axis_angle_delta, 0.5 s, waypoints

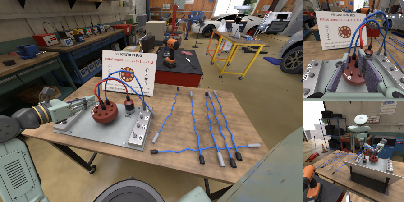R 679 42 1045, 52 -79 -33, -82 -57 5, 25. Base. Head -29 41. Camera 230 -40 1352, 66 -36 -66, -48 -88 0

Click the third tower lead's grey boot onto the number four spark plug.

position: -7.7 -9.3 1.8; rotation: 0.41 0.63 0.67 37.3
base: 0.0 0.0 0.0
head: 0.1 0.0
